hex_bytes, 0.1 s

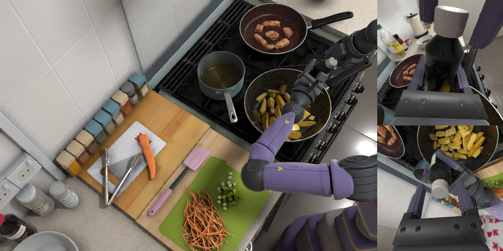R 336 890 658, -36 91 21, 13 27 -95, 51. L 318 954 685, 54 0 84, 76 42 -49, 40. Camera 1173, -7 88 47, 100 8 0

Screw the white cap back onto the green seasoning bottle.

8028007C58008008004118008008008008008008C4
